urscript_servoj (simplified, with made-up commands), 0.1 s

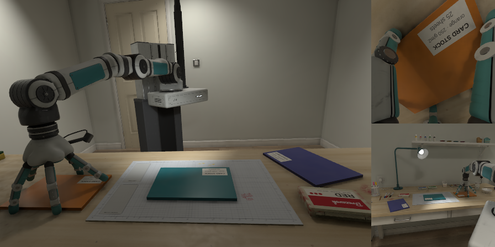R joints 60 79 26 0 75 -15, 440 -654 12, 0 0 -100, 71 -70 0, 158, tips 0 -91 146, 111 -36 131, 53 73 146, -53 73 147, -112 -36 129. Torso joints 595. Camera 1007 -665 285, -75 61 -25, 64 77 -6
servoj([1.0435, 1.3821, 0.4489, -0.0027, 1.3053, -0.2627])
rq_move(0)
set_thumb([0.000, -0.091, 0.146])
set_index([0.111, -0.036, 0.131])
set_middle([0.053, 0.073, 0.146])
set_ring([-0.053, 0.073, 0.147])
set_little([-0.112, -0.036, 0.129])
set_torso([0.595])

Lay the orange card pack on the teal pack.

servoj([1.0437, 1.3901, 0.4460, -0.0026, 1.3017, -0.2633])
set_thumb([0.000, -0.090, 0.147])
set_index([0.114, -0.037, 0.128])
set_ring([-0.052, 0.072, 0.146])
set_little([-0.112, -0.037, 0.129])
